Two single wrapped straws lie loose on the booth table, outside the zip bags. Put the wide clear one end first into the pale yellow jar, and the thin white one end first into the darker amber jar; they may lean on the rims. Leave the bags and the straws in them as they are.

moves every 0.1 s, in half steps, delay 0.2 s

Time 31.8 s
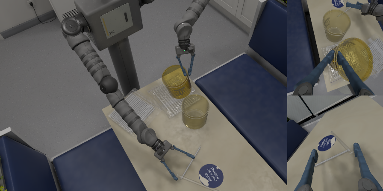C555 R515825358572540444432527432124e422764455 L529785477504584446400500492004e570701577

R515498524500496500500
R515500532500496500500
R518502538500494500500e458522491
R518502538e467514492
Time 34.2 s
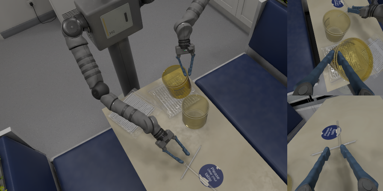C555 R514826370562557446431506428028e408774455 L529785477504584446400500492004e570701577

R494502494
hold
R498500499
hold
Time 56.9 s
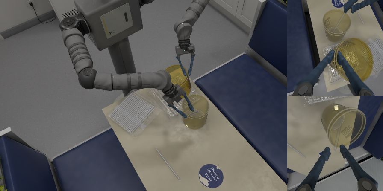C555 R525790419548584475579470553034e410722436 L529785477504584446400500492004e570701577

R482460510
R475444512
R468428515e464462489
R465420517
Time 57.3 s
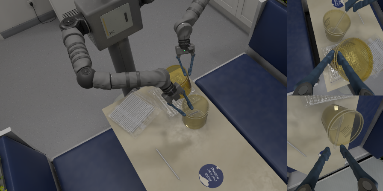C555 R522785420549584475579470553034e408719435 L529785477504584446400500492004e570701577

R466424519
R471438515
R482460510
R489478505
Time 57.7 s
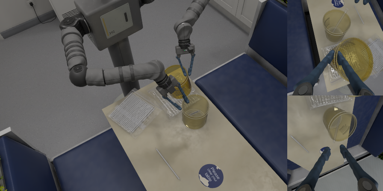C555 R517773423549584475579470553034e402712433 L529785477504584446400500492004e570701577

R496492502
hold
hold
hold
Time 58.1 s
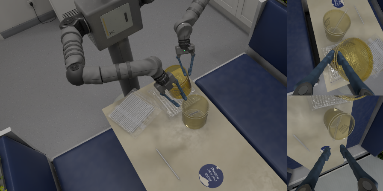C555 R516770424549584475579470553034e401710433 L529785477504584446400500492004e570701577

R492510483508506496494
R484520466516512494488
R474532445525522490500
R470540433530526486483
R467544426533532486500
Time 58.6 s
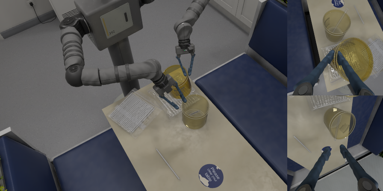C555 R514772419549584478581464546034e398714432 L529785477504584446400500492004e570701577

R467546423534534484490
R470544425535536487500
R472544429534536489497
R475544433534536489500
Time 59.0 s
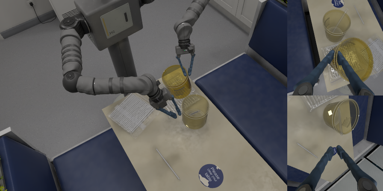C555 R509779407553584485584451522011e392722431 L529785477504584446400500492004e570701577

R475542436531538489500
R477542440531540489500
R481540442530540491500
R483540446532540492500
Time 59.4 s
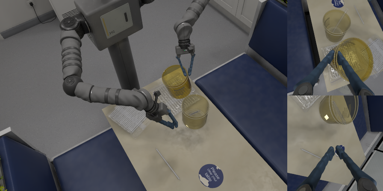C555 R505786397555583489583444494006e390729431 L529785477504584446400500492004e570701577

R485538447529540493500
R486538452528542494500
R486536455528542494500
R487536458528544494500
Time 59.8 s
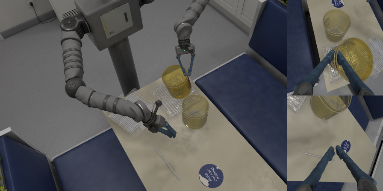C555 R502793388556582491576444466006e391734432 L529785477504584446400500492004e570701577

R489536459525544495500
R489536462525544495500
R491534466524544497500
R490532467522546495500
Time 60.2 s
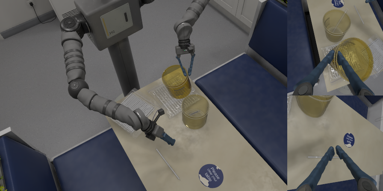C555 R500798382556582490565449444006e393737433 L529785477504584446400500492004e570701577

R493532471522546495500
R493532474520546494500
R493532474520548494500
R494532477520548494500
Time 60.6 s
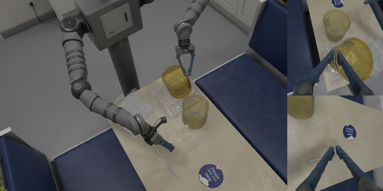C555 R499804376555582486544457421006e396740434 L529785477504584446400500492004e570701577

R493532478519548496500
R493530481518548495500
R494528484516548494500
R494528487516548494500
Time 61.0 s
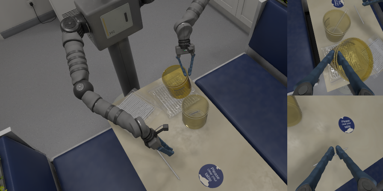C555 R498809373553583481519466408006e397743435 L529785477504584446400500492004e570701577

R493530488516548494500
R494528491514548493500
R491528492514548493500
R492528495513548492500
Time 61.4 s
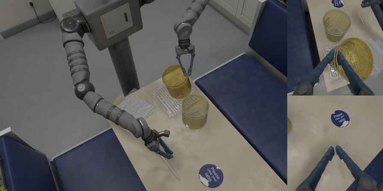C555 R497814371550583474492475404006e398745436 L529785477504584446400500492004e570701577

R492526495512550489500
R491528496512550489500
R489528498512550489500
R490526501510548488500
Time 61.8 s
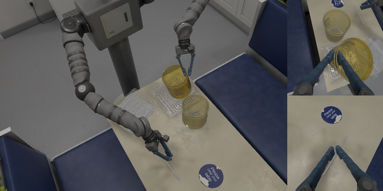C555 R495818370546582467465483408006e397748437 L529785477504584446400500492004e570701577

R489526502509548487500
R486526503509550487500
R485526505509548487500
R484526506506544487500e491530511
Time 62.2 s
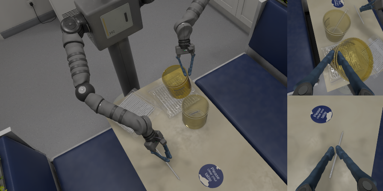C555 R493822370542582461443490418006e396750438 L529785477504584446400500492004e570701577

R483528508505540489500
R482528510504532491500
R481528511503522492500
R486520507501514496500
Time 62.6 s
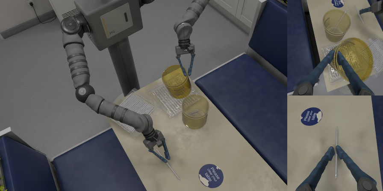C555 R490827371537580453423498436006e394756439 L529785477504584446400500492004e570701577

hold
hold
R499502502500500500500
hold
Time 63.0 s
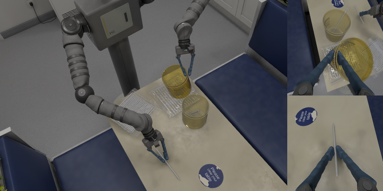C555 R489830372536580451419500441006e393758440 L529785477504584446400500492004e570701577

hold
R500502500
R501506503
R501510503
R502514504500498500500
R501516503
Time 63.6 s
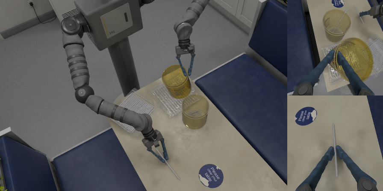C555 R489831372536580452419500441006e393758440 L529785477504584446400500492004e570701577

R501516503
R499516502
R500516500
R500516500
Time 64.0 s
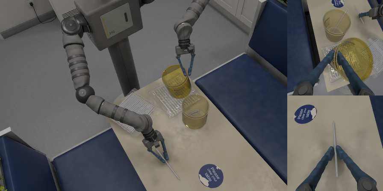C555 R489833373536580452420500440006e393759441 L529785477504584446400500492004e570701577

R500500500
hold
hold
hold
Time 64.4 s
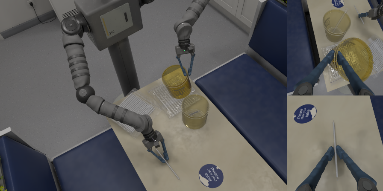C555 R489833373536580452420500440006e393760441 L529785477504584446400500492004e570701577

R500498500
hold
R500502500
R500506500
R493508500500496500500
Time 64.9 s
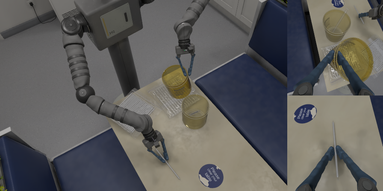C555 R489833373536580452420500440006e393759441 L529785477504584446400500492004e570701577

R478508500502490501500
R458506501502480501500
R435506500500468500500
R421504500500460500500
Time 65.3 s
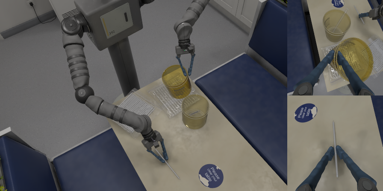C555 R487833373538580453422500437006e392760441 L529785477504584446400500492004e570701577

R411506501500456500500
R408506502500454500497
R407506503500452500500
R405506502502452501500
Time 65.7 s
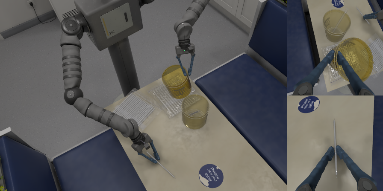C555 R474833373548580464440500420007e374758439 L529785477504584446400500492004e570701577

R405506502502452501508
R402510503501454503500
R404512504502454501500
R411512504500458500500
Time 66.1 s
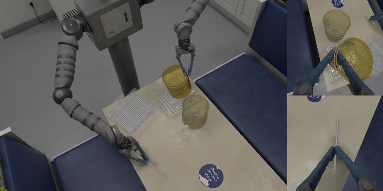C555 R460832374556580478463500407000e362755439 L529785478504584446400500492004e570701577

R428508503499464497500
R450508503500474500500
R470508502
hold
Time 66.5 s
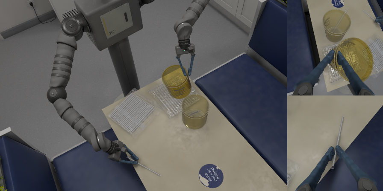C555 R448833374560579489482500402005e356755440 L529785477504584446400500492004e570701577

hold
hold
hold
R500500500500500500500
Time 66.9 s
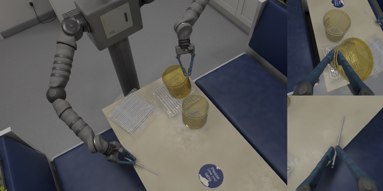C555 R446833374560580491485500401005e356754440 L529785477504584446400500492004e570701577

hold
hold
hold
hold
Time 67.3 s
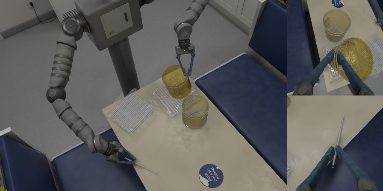C555 R446833374560579491485500401005e356754440 L529785477504584446400500492004e570701577

R500500500
hold
hold
hold
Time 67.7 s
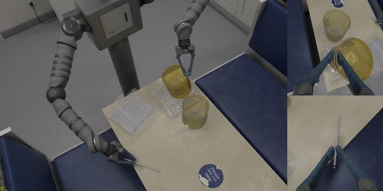C555 R446833374560580491485500401004e356754440 L529785477504584446400500492004e570701577

hold
R500500500500500500509
hold
hold
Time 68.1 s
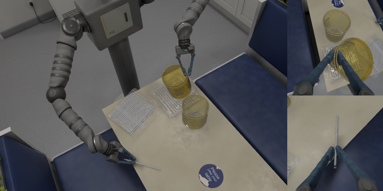C555 R446833374560580491485500401005e356754440 L529785477504584446400500492004e570701577

hold
hold
R501494498
R505486496499502502500
R517480489499514502500
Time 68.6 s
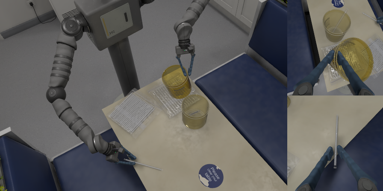C555 R446833374560580491485500401014e356754440 L529785477504584446400500492004e570701577

R529478481501528503500
R542482473500540500500
R550490468500544500494
R548500471500542500500
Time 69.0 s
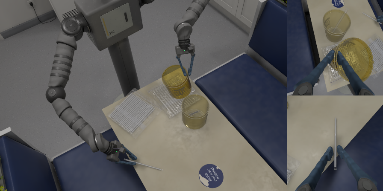C555 R449830372558580486476500403014e357753439 L529785477504584446400500492004e570701577

R541504474500536500500
R527506482500524500500
R514504490498514499500
hold
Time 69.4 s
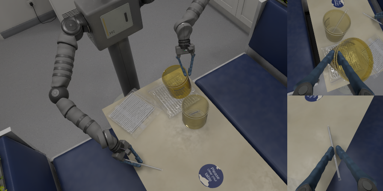C555 R456830368553580474455500411005e363753438 L529785477504584446400500492004e570701577

hold
hold
hold
hold
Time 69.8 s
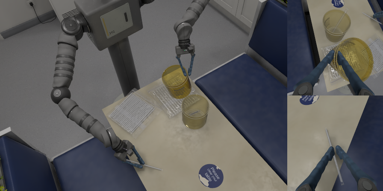C555 R457830367552580471451500413005e363753438 L529785477504584446400500492004e570701577

hold
R501500503500496500500
R498498506500490500500
R496498509500484500500
R494498513500480500500
R495502516500478500500
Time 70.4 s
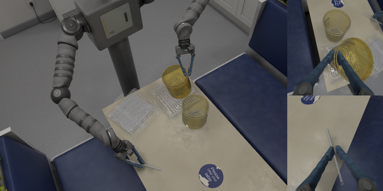C555 R457830367554580473455500411005e363753438 L529785477504584446400500492004e570701577

R495504516502478501500
R497510512502484501500
R498512506500490500500
R499516504
